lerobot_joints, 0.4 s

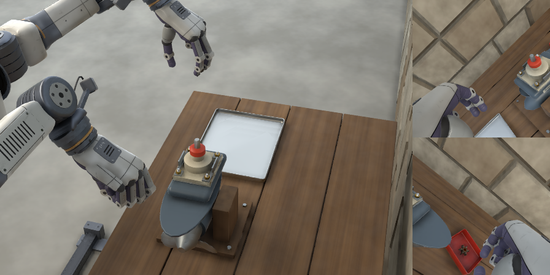R joints 122 39 -96 125 -99 88 -90, 463 -105 289, 0 0 -100, 100 -9 0, 5, tips 17 33 107, 18 61 108, 6 44 74, -10 40 66, -21 39 59. L joints 99 69 -64 118 88 -88 34, 479 277 333, 0 0 -100, -96 27 0, 51, tips 15 -14 125, 24 -79 125, 7 -80 125, -10 -40 66, -21 -39 59. Torso joints 601. Base. Camera 767 -799 1012, -18 76 -62, 98 20 -3
{"right_j1.pos": 122.0, "right_j2.pos": 39.3, "right_j3.pos": -96.2, "right_j4.pos": 125.0, "right_j5.pos": -98.7, "right_j6.pos": 88.0, "right_j7.pos": -89.7, "right_grip.pos": 5, "right_thumb_x.pos": 17.3, "right_thumb_y.pos": 32.7, "right_thumb_z.pos": 106.5, "right_index_x.pos": 18.1, "right_index_y.pos": 61.3, "right_index_z.pos": 108.1, "right_middle_x.pos": 6.5, "right_middle_y.pos": 43.7, "right_middle_z.pos": 74.0, "right_ring_x.pos": -9.8, "right_ring_y.pos": 40.0, "right_ring_z.pos": 65.6, "right_little_x.pos": -21.0, "right_little_y.pos": 38.7, "right_little_z.pos": 59.4, "left_j1.pos": 98.8, "left_j2.pos": 69.0, "left_j3.pos": -64.0, "left_j4.pos": 117.7, "left_j5.pos": 88.2, "left_j6.pos": -88.0, "left_j7.pos": 33.9, "left_grip.pos": 53, "left_thumb_x.pos": 15.3, "left_thumb_y.pos": -13.9, "left_thumb_z.pos": 124.8, "left_index_x.pos": 24.2, "left_index_y.pos": -79.3, "left_index_z.pos": 125.3, "left_middle_x.pos": 6.7, "left_middle_y.pos": -79.8, "left_middle_z.pos": 125.0, "left_ring_x.pos": -10.2, "left_ring_y.pos": -40.2, "left_ring_z.pos": 65.8, "left_little_x.pos": -21.2, "left_little_y.pos": -38.6, "left_little_z.pos": 59.2, "t1.pos": 600.9, "forward.pos": 0.0, "left.pos": 0.0, "turn_left.pos": 0.0}

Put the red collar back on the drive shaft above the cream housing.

{"done": true}
